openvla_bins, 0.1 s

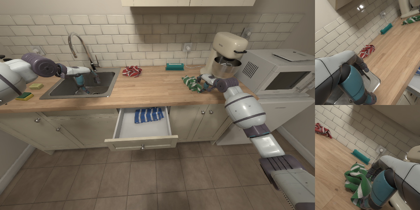R 345 -156 861, -11 31 95, -20 -94 28, 64, tips 22 16 153, 30 100 155, 6 100 155. L -419 -123 675, 5 58 81, -33 78 -53, 72, tips 22 -12 154, 30 -104 155, 6 -104 155. Base. Head -5 45. Camera 1448, 0 -71 -71

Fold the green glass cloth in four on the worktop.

128 129 128 128 128 128 138 128 128 128 128 128 128 128 128 128 128 128 128 128 128 128 153 128 128 128 128 128 128 128 128 128 128 128 128 128 128
